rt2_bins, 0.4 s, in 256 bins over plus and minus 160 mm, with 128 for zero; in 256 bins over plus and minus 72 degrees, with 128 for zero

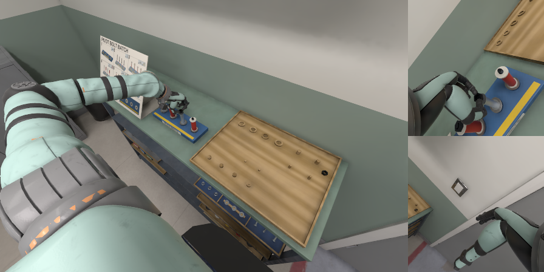R 405 -351 507, 0 0 -100, 100 0 0, 81, tips 13 -10 103, 18 89 104, 3 90 105. L 428 499 94, -1 1 -100, -99 16 2, 6, tips 15 -25 90, 15 -51 92, 6 -37 57. Base. Head 40 47. Camera 97 51 583, 46 44 -77, 64 -76 -6

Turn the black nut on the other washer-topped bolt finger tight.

0 128 128 128 128 128 128 0 128 128 128 128 128 128 128 128 128 128 127 128 127 128 46 255 128 128 128 128 128 128 128 128 127 128 128 128 128 128
